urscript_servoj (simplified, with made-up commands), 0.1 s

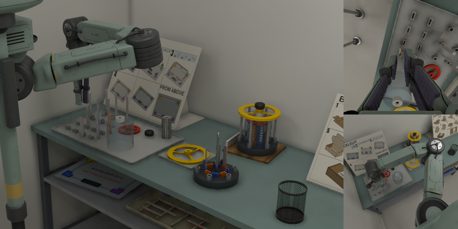R joints 43 100 -85 131 -79 87 -21, 561 140 145, 1 0 -100, 95 31 1, 13. Torso joints 587. Camera -604 -1301 827, 70 61 -37, 67 -75 2
servoj([0.7581, 1.7515, -1.4828, 2.2782, -1.3861, 1.5218, -0.3628])
rq_move(227)
set_torso([0.587])

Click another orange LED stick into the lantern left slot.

servoj([0.7588, 1.7481, -1.4900, 2.2799, -1.3931, 1.5171, -0.3544])
